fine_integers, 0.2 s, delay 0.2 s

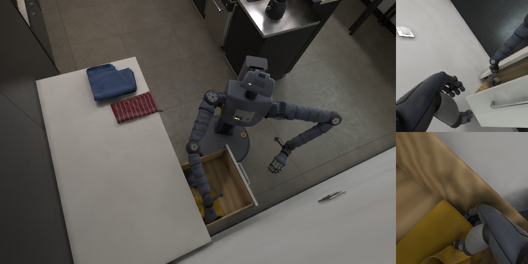R 713 -119 633, -12 -8 -99, 84 53 -14, 28, tips 15 25 125, 21 69 125, 4 67 125, -12 70 122, -27 71 109. L 401 229 801, 63 -48 -61, -55 28 -78, 45, tips 15 -17 124, 21 -77 125, 4 -77 125, -13 -77 122, -27 -79 109. Base. Camera 899 -360 2252, -42 5 -90, -11 99 11
71286,-11850,63267,-14806,-26879,1901,2788,1463,2532,12465,2144,6914,12536,420,6726,12527,-1233,6951,12165,-2750,7097,10905,40100,22918,80119,-12521,22198,-11468,4492,1533,-1677,12393,2104,-7674,12524,360,-7663,12493,-1257,-7744,12153,-2708,-7883,10938,0,0,0

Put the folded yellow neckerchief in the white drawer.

71280,-11409,67581,-14818,-26921,1828,3508,1467,2292,12467,2143,7050,12535,377,7497,12492,-1231,7128,12163,-2752,7320,10906,40090,22926,80123,-12538,22185,-11456,4508,1547,-1653,12394,2101,-7684,12523,366,-7609,12487,-1251,-7684,12156,-2721,-7820,10936,14,0,-4
